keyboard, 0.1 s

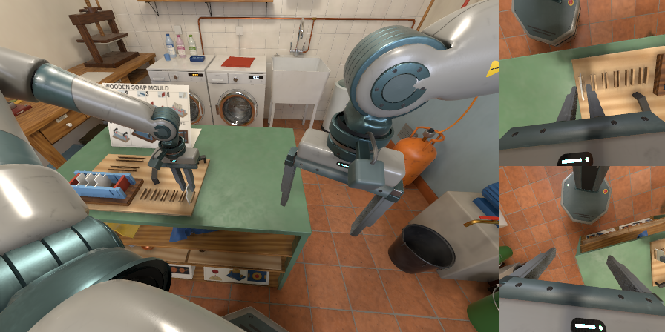R 137 320 194, 0 100 0, -88 0 47, 128. L -220 512 413, 0 100 0, -100 0 7, 22. Camera 1438, 0 70 71, 100 0 0

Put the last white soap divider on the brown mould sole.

L> x22
